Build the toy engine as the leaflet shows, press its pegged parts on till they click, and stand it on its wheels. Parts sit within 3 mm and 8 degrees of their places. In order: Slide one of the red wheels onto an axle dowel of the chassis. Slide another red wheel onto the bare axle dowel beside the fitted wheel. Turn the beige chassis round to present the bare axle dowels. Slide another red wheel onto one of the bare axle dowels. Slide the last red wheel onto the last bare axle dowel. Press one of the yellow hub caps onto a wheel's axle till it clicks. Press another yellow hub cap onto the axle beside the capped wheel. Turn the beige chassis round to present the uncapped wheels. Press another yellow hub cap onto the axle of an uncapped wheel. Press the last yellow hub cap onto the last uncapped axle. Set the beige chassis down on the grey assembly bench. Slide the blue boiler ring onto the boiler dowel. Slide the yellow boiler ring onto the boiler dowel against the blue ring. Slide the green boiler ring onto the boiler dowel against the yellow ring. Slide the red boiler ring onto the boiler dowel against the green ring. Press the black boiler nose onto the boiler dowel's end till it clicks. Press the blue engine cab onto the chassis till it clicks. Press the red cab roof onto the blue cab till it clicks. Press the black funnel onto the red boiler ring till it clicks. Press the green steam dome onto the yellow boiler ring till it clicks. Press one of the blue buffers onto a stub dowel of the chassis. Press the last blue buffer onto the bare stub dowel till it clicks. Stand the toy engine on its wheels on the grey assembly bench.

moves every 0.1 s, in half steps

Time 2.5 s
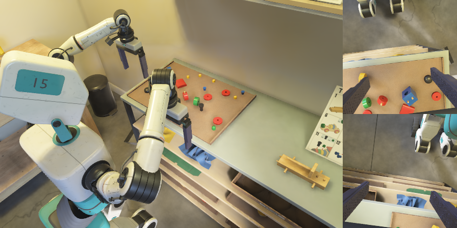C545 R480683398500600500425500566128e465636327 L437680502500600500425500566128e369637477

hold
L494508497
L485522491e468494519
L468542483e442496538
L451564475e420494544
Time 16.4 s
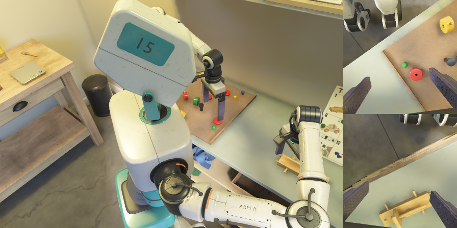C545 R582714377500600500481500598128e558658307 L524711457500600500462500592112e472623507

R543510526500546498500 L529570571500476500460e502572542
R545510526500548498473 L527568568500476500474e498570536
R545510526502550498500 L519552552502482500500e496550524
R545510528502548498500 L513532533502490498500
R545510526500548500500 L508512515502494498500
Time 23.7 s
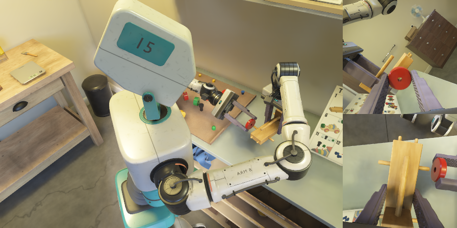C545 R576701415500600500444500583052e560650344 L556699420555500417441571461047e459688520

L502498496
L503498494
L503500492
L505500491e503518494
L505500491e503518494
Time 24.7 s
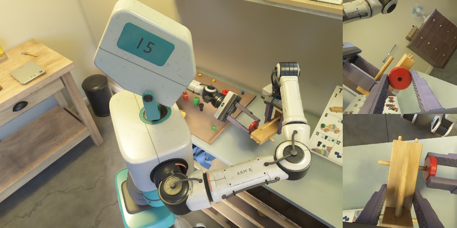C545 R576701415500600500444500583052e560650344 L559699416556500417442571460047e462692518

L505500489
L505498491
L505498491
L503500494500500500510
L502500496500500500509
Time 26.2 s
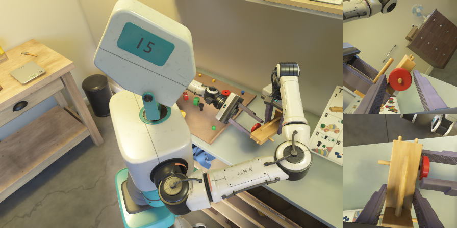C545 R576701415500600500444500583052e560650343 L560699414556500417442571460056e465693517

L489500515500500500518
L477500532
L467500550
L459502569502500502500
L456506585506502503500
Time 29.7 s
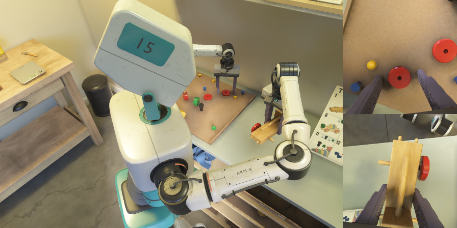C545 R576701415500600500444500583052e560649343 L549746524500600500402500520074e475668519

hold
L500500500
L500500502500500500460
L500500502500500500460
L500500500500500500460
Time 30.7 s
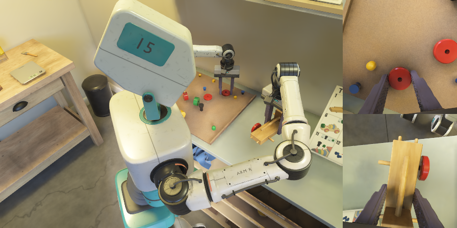C545 R576701415500600500444500583052e560649343 L549747524500600500402500520046e475669519

hold
hold
hold
hold
L500490498
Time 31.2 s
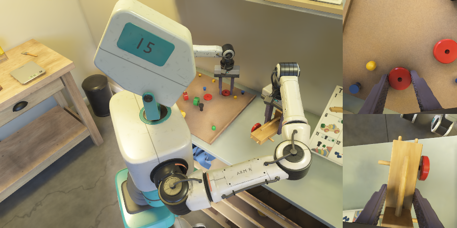C545 R576701415500600500444500583052e560649343 L549747524500600500402500520046e475669519

L502480496498500498500
L508468479491500495500
L514460458483500490500
L522458435472500483500
L528460417463500476500
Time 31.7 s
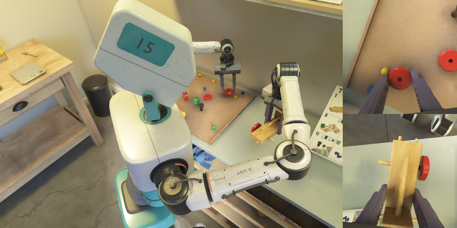C545 R576701415500600500444500583052e560649343 L552738515508599487403511520046e471667520

L529460407459500474500
L531458404457500474500
L533456404457500474500
L531456404457500472500
L531454406457500472500e478514504
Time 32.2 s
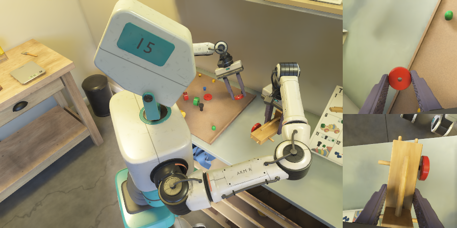C545 R576701415500600500444500583052e560649343 L561726489532581451409541509046e464671522

L531452406457498472500
L529452407459498472500
L527454409459500472500
L527452411457500474500
L527450411457500474500
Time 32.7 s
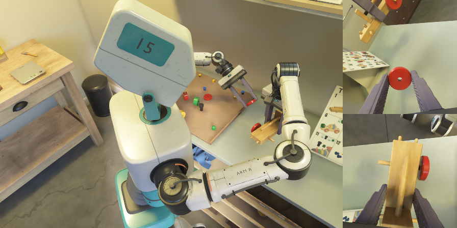C545 R576701415500600500444500583052e560649343 L569713463550545426423563487046e461679522

L527450411459500472500
L527450413459500472500
L526456419463500476500
L527466429472500481500e529552471
L523478447483500490500
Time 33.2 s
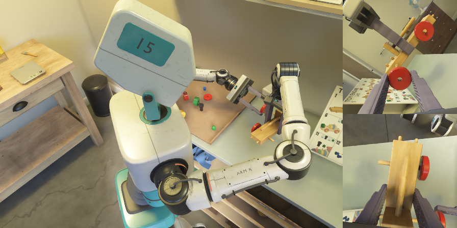C545 R576701415500600500444500583052e560649343 L577700440555504417440571463046e467695515

L515490466492500497500
L506498483498500498500
L502500496
hold
L500500500500500500500
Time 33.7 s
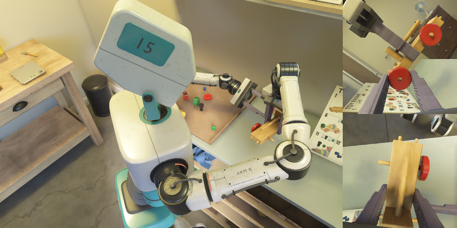C545 R576701415500600500444500583052e560649343 L580699435556500417441571461046e470697513

hold
hold
hold
L502500498
L503498494
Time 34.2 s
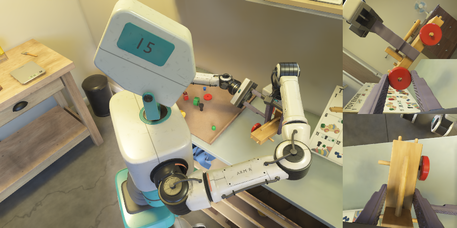C545 R576701415500600500444500583052e560649343 L580699435556500417441571461046e470697513

L505498491
L505500491
L505500491
L505500491
L507500491
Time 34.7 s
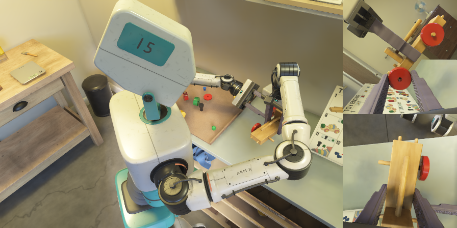C545 R576701415500600500444500583052e560649343 L581699433556500417441571461046e472697512

L507500491
L505500489
L505500491
L505500491
L505500491
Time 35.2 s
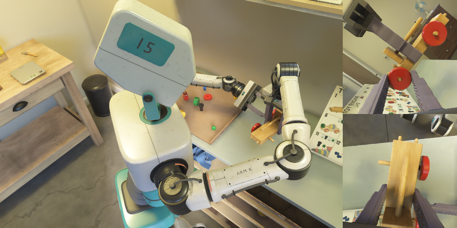C545 R576701415500600500444500583052e560649343 L583699430556500417441571461046e475698511

L505500491
L503500494500500500510
hold
L500498498
hold
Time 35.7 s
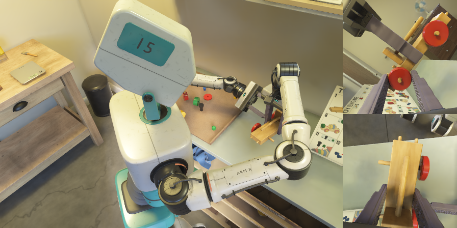C545 R576701415500600500444500583052e560649343 L584699429556500417441571461057e476698511

L500500500
hold
hold
hold
hold
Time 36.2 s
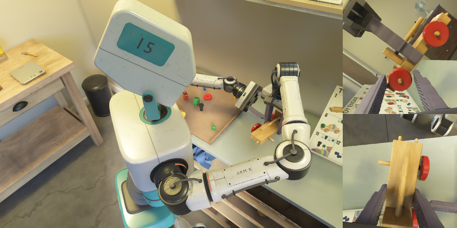C545 R576701415500600500444500583052e560649343 L584699429556500417441571461056e476698511

hold
hold
L497500506
L491500515500500500518
L481504528506502501500
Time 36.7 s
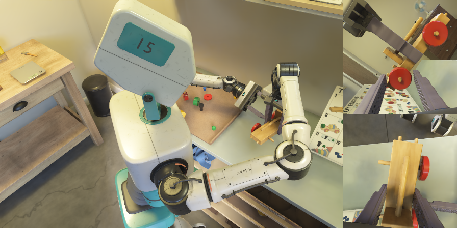C545 R576701415500600500444500583052e560649343 L583699431556500417441571461056e474698511

L470512541514504501500
L459524554526508503500
L450532563537512504500
R500498500500508500500 L447536572543512506500
R500498500500516500500 L447540574545514508500e470442525
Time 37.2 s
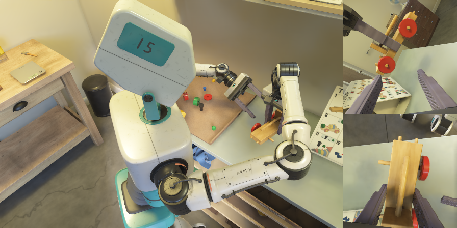C545 R576701415500600500446500584052e560649343 L571706446549525417436576486074e465686519

R500498500500532498500 L447540576547514507500e470444521
R500498500500550500500 L446542578547514505500
R498498500502560500500 L446540578547514505500
R498498500502562500500 L446538578547514507500
R498498498500564500500 L446538580547514507500
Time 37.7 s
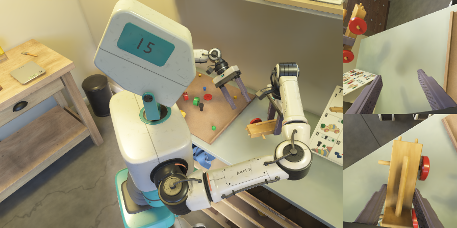C545 R576701415501600500491500600052e560649343 L556717468536563431433569528074e457674523

R498500498500564500500 L446538582547514507500
R498500498500564500500 L446536582547514505500
R500498498500564500500 L446534582547514505500
R500498500502566500500 L446534582547514507500
R498498500502566500500 L446534584545514508500
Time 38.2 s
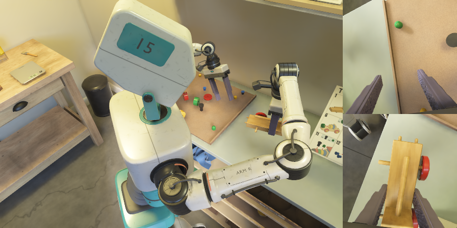C545 R576701415501600500551499586052e560648342 L540727491524589462435544563074e449670524

R500498498500564500500 L448534584545512508500
R500498500500564500500 L448532584547512505500e470488501
R498500500502566500500 L450528581545514506500e470486501
R498500498502566500500 L454524577541512506500
R500498498500564500500 L466518558533508505500
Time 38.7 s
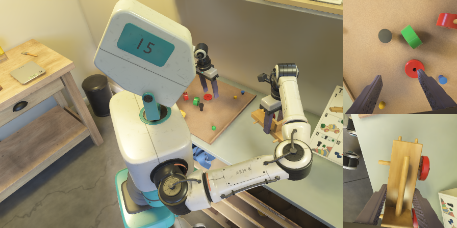C545 R576702415501600500592499539052e560647342 L526735514516599501443509581074e441667524

R500498500500564502500 L477512534521506504500
R498498500500566500500 L489506515
R500498498500566500500 L496502504502500500500
R498498498502564500500
R500500498502564500500 L500500500
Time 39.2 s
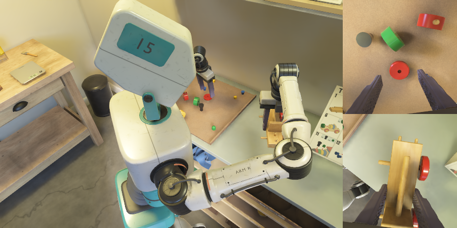C545 R575701414500600500597500477052e559645341 L523737519515598510445500583074e439667524

R500500500500564500500
R498500500500564500500
R498498500500564500500
R500498498500560500500
R500498500500544500500
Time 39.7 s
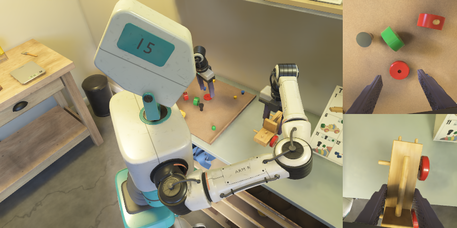C545 R575702414500600500566500425052e559644341 L523737519515598509445500583074e439667524

R500498500500528500500e498490498
R500498500500514500500
hold
hold
hold
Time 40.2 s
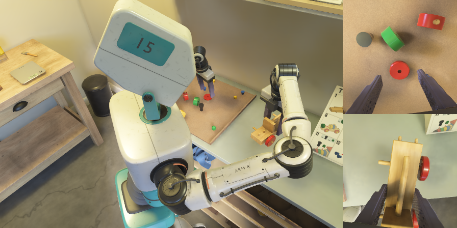C545 R575702414500600500556500417052e559643341 L523737519515598509445500583074e439667524

L500510500
L502524500
L502536502502500502500
L502540502
L504528502500500500500
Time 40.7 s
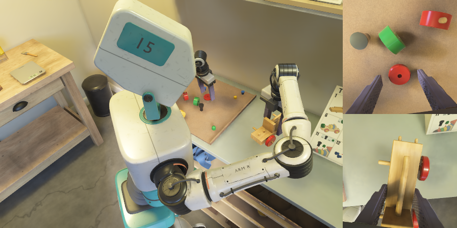C545 R575702414500600500556500417052e559643341 L523744519514598510445499583074e440668524

L502514502
L500504500
hold
hold
L500500500500500500460
L500502500500500500460
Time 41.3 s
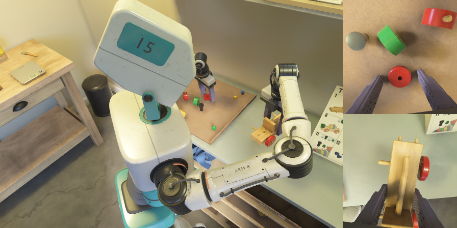C545 R575702414500600500556500417052e559643341 L524746519514598510445499583074e441669524

L500502500500500500460
hold
L500500500500500500460
L500500500500500500460
L500500500500500500490
L500500500500500500490
L500500500500500500490
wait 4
L500490500
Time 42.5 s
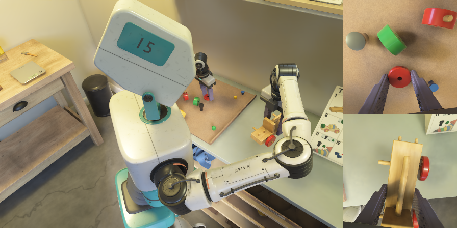C545 R575702414500600500556500417052e559643341 L524746519514598510445499583046e441669524

L502480496498500498500
L512468481489498495500
L524458461481498492500
L538458438471496487500
L550460419460494480500
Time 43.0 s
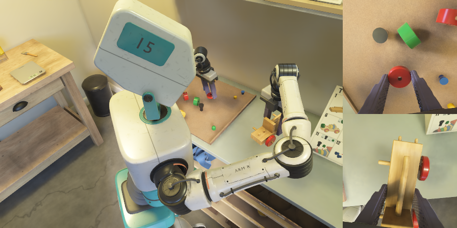C545 R575702414500600500556500417052e559643341 L529737511521598497443515581046e441668524

L555460410456494478500
L557460410456494478500
L559458410456494478500
L557456410454494479500
L555456412453494477500
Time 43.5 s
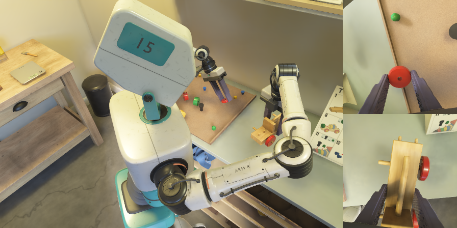C545 R575702414500600500556500417052e559643341 L545726485541582459447557562046e443669524

L556454414455492476500
L555452412456492478500
L555452412456494478500e524518498
L556452416455494476500e526520497
L554452416455494476500e530532495
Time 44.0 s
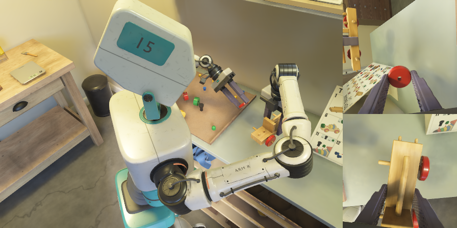C545 R575702414500600500556500417052e559643341 L561713461559547435460587527046e449674524

L554452416456494478500e537552488
L552452420456494480500e540566482
L549458425462494482500
L545466431470494483500
L535478448481496490500e533558471
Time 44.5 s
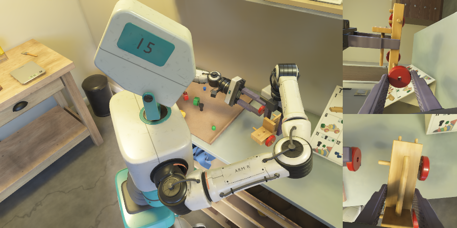C545 R575702414500600500556500417052e559643341 L576701440568509427477597490046e461691518

L521490468490498497500
L509496485
hold
hold
hold
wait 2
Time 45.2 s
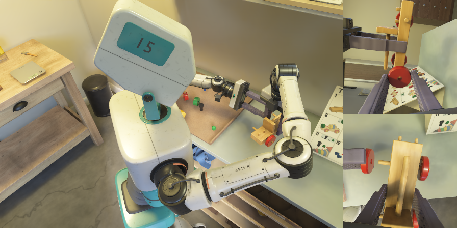C545 R575702414500600500556500417052e559643341 L579699436569505427478597486046e464695516

L502500496
L503500494
L505500491
L505500491
L505500491
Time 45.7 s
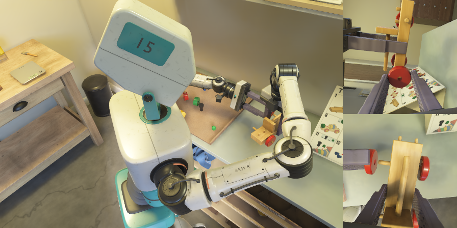C545 R575702414500600500556500417052e559643341 L580699434569505427478597486046e466696515

L505500491
L507500491500498498500
L507500491
L505500491
L505500489
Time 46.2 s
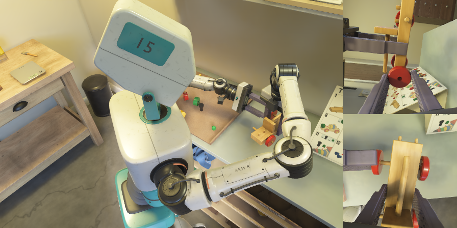C545 R575702414500600500556500417052e559643341 L581699432569504428479597485046e468696514

L505500489
L505500489
L503500492
L503500494500502500510
hold
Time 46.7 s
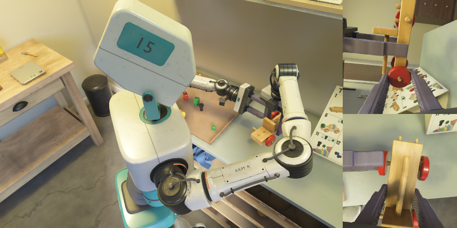C545 R575702414500600500556500417052e559643341 L583699429569504428479597485046e470696514

hold
L500498498
hold
hold
hold
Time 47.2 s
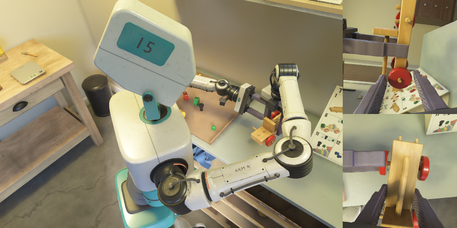C545 R575702414500600500556500417052e559643341 L583699429569504428479597485056e470696514

hold
hold
L495500507
L487500513500498502518
L473498529501496506500
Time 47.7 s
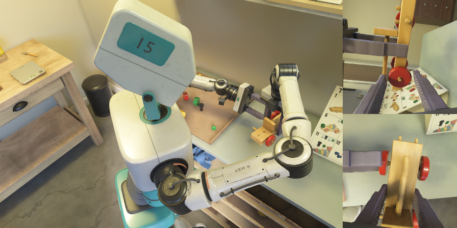C545 R575702414500600500556500417052e559643341 L582699430569505428478597485056e469696514

L459498548501492510500
R498498500 L441500568500486518500
L428500582501480526500
L422500588499478530500
L421500592499476530500
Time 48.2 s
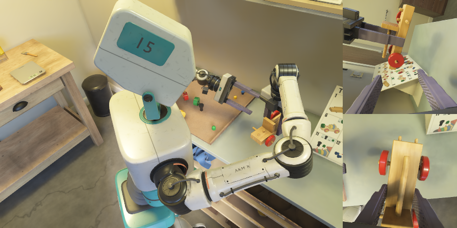C545 R575702414500600500556500417052e559643341 L565699450577519439463591481074e446676524

L419500593499476532500
L419500593499476532500
L417504593499476532500
L417510593499476534500
L417516595499476534500
